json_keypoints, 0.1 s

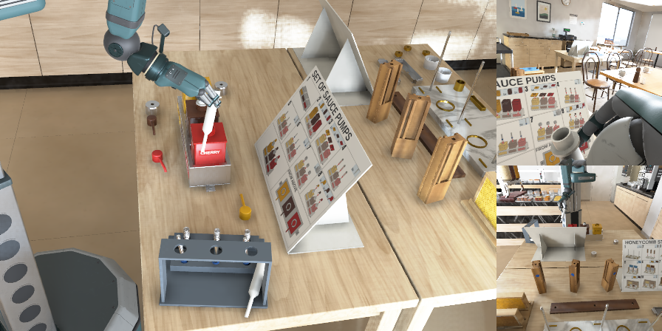R 365 -359 1078, 60 -11 -79, 3 -99 16, 6, tips 16 32 124, 16 61 125, 6 45 63. Base. Camera -292 -1109 1723, 56 53 -64, 72 -69 7
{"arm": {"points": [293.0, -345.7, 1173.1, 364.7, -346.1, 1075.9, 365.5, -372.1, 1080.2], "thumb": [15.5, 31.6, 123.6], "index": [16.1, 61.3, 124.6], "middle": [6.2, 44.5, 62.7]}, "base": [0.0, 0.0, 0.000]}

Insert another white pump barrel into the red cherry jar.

{"arm": {"points": [293.1, -324.3, 1173.1, 379.5, -327.3, 1089.2, 378.8, -347.2, 1091.6], "thumb": [17.5, 50.7, 116.7], "index": [19.4, 43.2, 117.4], "middle": [6.1, 44.1, 63.0]}}
